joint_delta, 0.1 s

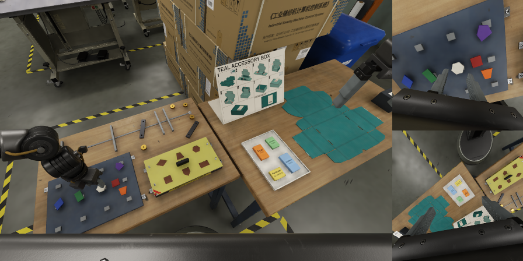R joints -14 141 27 128 -58 39 158, 382 -361 485, 0 0 -100, 0 100 0, 110. L joints 72 62 -114 116 -56 -24 -48, 348 401 61, 0 0 -100, -11 -99 0, 44. Torso joints 865. Base. Head 0 54. Camera 122 1 743, 58 0 -81, 0 -100 0

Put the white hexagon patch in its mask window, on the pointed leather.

R500500500501500499500500 L490493491486516492495503 B500500500
